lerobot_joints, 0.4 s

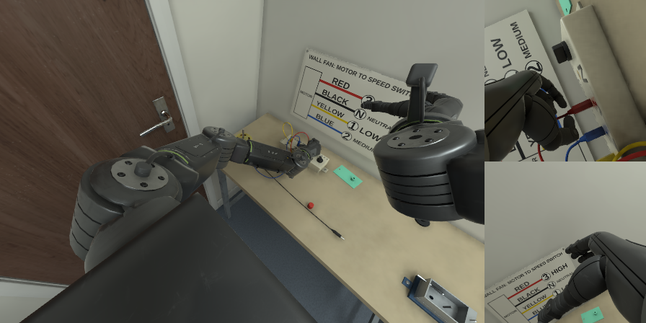R joints 148 4 -124 127 -133 69 25, 484 72 471, 63 68 -37, 75 -65 10, 81, tips 13 -10 103, 18 89 104, 3 90 105, -11 90 102, -24 88 86. L joints 51 33 -84 67 -30 -44 38, 686 261 71, 64 67 -37, -73 68 -5, 6, tips 14 -26 91, 15 -53 92, 6 -36 58, -8 -35 51, -18 -33 46. Torso joints 794. Camera 106 56 657, 42 45 -79, 72 -69 0
{"right_j1.pos": 147.7, "right_j2.pos": 4.2, "right_j3.pos": -123.9, "right_j4.pos": 126.8, "right_j5.pos": -133.4, "right_j6.pos": 69.5, "right_j7.pos": 24.6, "right_grip.pos": 100, "right_thumb_x.pos": 12.5, "right_thumb_y.pos": -10.3, "right_thumb_z.pos": 103.3, "right_index_x.pos": 17.8, "right_index_y.pos": 89.0, "right_index_z.pos": 104.3, "right_middle_x.pos": 3.3, "right_middle_y.pos": 89.6, "right_middle_z.pos": 105.3, "right_ring_x.pos": -10.6, "right_ring_y.pos": 89.9, "right_ring_z.pos": 102.2, "right_little_x.pos": -23.6, "right_little_y.pos": 87.9, "right_little_z.pos": 85.8, "left_j1.pos": 51.2, "left_j2.pos": 32.5, "left_j3.pos": -84.0, "left_j4.pos": 67.0, "left_j5.pos": -30.3, "left_j6.pos": -44.5, "left_j7.pos": 37.7, "left_grip.pos": 7, "left_thumb_x.pos": 14.2, "left_thumb_y.pos": -25.8, "left_thumb_z.pos": 90.9, "left_index_x.pos": 14.8, "left_index_y.pos": -52.5, "left_index_z.pos": 91.5, "left_middle_x.pos": 5.7, "left_middle_y.pos": -35.5, "left_middle_z.pos": 57.5, "left_ring_x.pos": -8.4, "left_ring_y.pos": -34.5, "left_ring_z.pos": 51.1, "left_little_x.pos": -18.0, "left_little_y.pos": -33.2, "left_little_z.pos": 46.1, "t1.pos": 794.1}

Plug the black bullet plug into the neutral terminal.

{"right_j1.pos": 147.7, "right_j2.pos": 4.2, "right_j3.pos": -123.9, "right_j4.pos": 126.8, "right_j5.pos": -133.4, "right_j6.pos": 69.4, "right_j7.pos": 24.6, "right_grip.pos": 100, "right_thumb_x.pos": 12.5, "right_thumb_y.pos": -10.3, "right_thumb_z.pos": 103.3, "right_index_x.pos": 17.8, "right_index_y.pos": 89.0, "right_index_z.pos": 104.3, "right_middle_x.pos": 3.3, "right_middle_y.pos": 89.6, "right_middle_z.pos": 105.3, "right_ring_x.pos": -10.6, "right_ring_y.pos": 89.9, "right_ring_z.pos": 102.2, "right_little_x.pos": -23.6, "right_little_y.pos": 87.8, "right_little_z.pos": 85.8, "left_j1.pos": 53.0, "left_j2.pos": 36.4, "left_j3.pos": -83.2, "left_j4.pos": 79.1, "left_j5.pos": -17.8, "left_j6.pos": -50.0, "left_j7.pos": 34.6, "left_grip.pos": 19, "left_thumb_x.pos": 14.0, "left_thumb_y.pos": -19.9, "left_thumb_z.pos": 90.7, "left_index_x.pos": 13.7, "left_index_y.pos": -58.9, "left_index_z.pos": 91.8, "left_middle_x.pos": 5.7, "left_middle_y.pos": -36.5, "left_middle_z.pos": 62.6, "left_ring_x.pos": -8.4, "left_ring_y.pos": -34.4, "left_ring_z.pos": 54.1, "left_little_x.pos": -18.0, "left_little_y.pos": -33.2, "left_little_z.pos": 48.1, "t1.pos": 793.8}
